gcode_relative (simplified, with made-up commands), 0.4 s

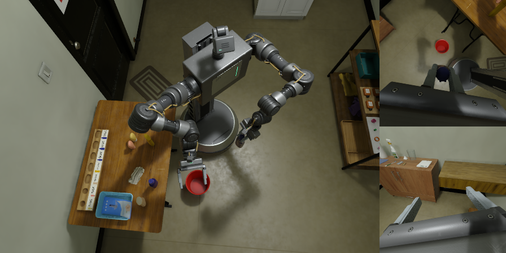R 491 -511 1132, 80 -47 -38, -42 -88 21, 110. L 436 -134 1025, -8 -42 -91, -98 19 0, 28. Base. Camera 665 -582 2344, -33 18 -93, 60 80 -5

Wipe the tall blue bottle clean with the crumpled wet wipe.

T1 G91 G1 X-0.6 Y-0.5 Z0.0
T2 G91 G1 X-0.1 Y-0.8 Z-0.1 A-0.1 B0.1 C-0.5 S15.1
M100 (base) 14.6 -1.4 -11.2
